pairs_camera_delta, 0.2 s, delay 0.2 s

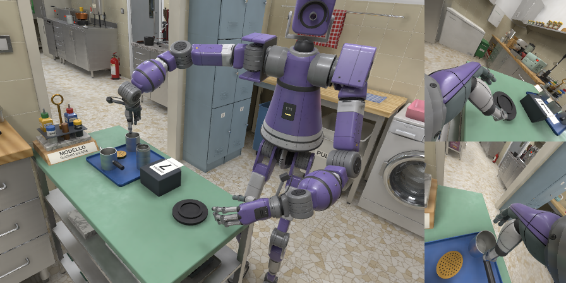R -369 -70 1274, -8 89 45, -11 -46 88, 79, tips 15 0 125, 24 94 126, 6 94 125, -10 40 66. L 44 196 866, -71 0 71, 68 -28 68, 80, tips 15 1 124, 21 -94 125, 4 -95 125, -12 -95 122. Base. Camera 1486, 8 -89 -45

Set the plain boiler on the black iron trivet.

R: position x=-2 y=+29 z=+13 grip=+1 thumb thumb_x=+0 thumb_y=+0 thumb_z=+0 index index_x=+0 index_y=-1 index_z=+0 middle middle_x=+0 middle_y=+0 middle_z=+0 ring ring_x=+0 ring_y=+0 ring_z=+0 | L: position x=+0 y=+0 z=+0 grip=-1 thumb thumb_x=+0 thumb_y=+0 thumb_z=+0 index index_x=+0 index_y=+0 index_z=+0 middle middle_x=+0 middle_y=+0 middle_z=+0 ring ring_x=+0 ring_y=+0 ring_z=+0 | base forward=+0 left=+0 turn_left=+0.0
